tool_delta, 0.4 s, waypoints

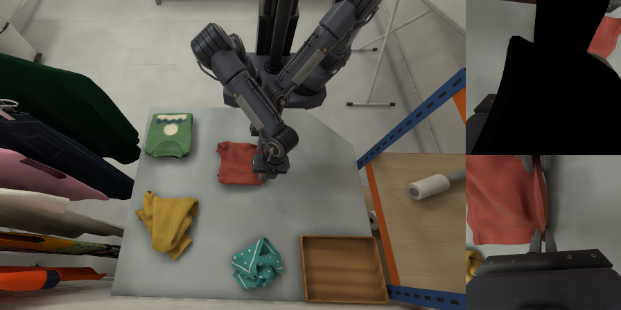R 93 794 285, -14 98 -11, 99 14 2, 7. L 93 794 397, -14 92 -37, -99 -15 -1, 8. Base. Camera 817, -2 91 42, 100 2 0

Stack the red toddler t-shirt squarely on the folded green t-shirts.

R498466474500500500497 L509535476500500500496
